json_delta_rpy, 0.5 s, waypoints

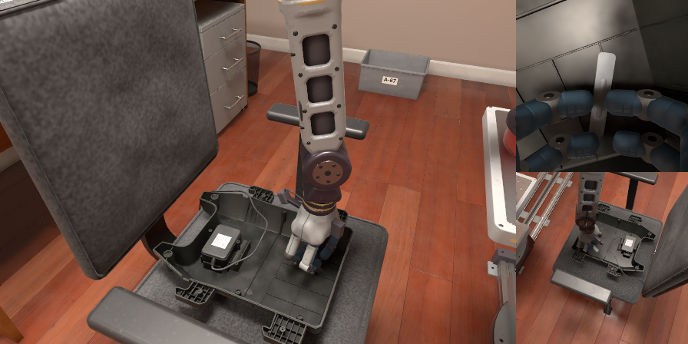R 655 145 481, 0 0 -100, -30 -95 0, 7, tips 19 -13 129, 18 10 128, -18 16 129, -18 -10 128. Base. Camera 552 634 1085, 33 -72 -61, -91 -41 -1

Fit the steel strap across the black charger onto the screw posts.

{"arm": {"position": {"x": 1.0, "y": 1.6, "z": -2.4}, "rotation": {"roll": -0.2, "pitch": 0.0, "yaw": -5.9}, "grip": 0.13, "thumb": {"thumb_x": 0.0, "thumb_y": -2.8, "thumb_z": 2.5}, "index": {"index_x": 0.0, "index_y": 6.1, "index_z": 3.0}, "middle": {"middle_x": 0.0, "middle_y": 0.3, "middle_z": 2.0}, "ring": {"ring_x": 0.0, "ring_y": -6.2, "ring_z": 3.0}}}
